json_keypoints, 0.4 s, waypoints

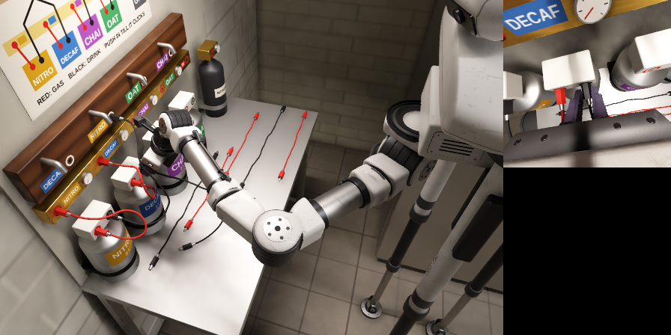R 883 94 235, 54 1 -84, 0 -100 -1, 17. Base. Camera 356 671 987, 25 -64 -73, -95 -32 -4
{"arm": {"points": [818.0, 92.5, 335.6, 883.1, 111.9, 235.0, 883.0, 75.3, 234.5]}, "base": [0.0, 0.0, 0.000]}

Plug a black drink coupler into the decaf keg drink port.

{"arm": {"points": [816.0, 92.4, 336.7, 880.4, 117.4, 235.7, 880.2, 69.8, 235.0]}, "base": [-0.2, 0.0, 0.000]}
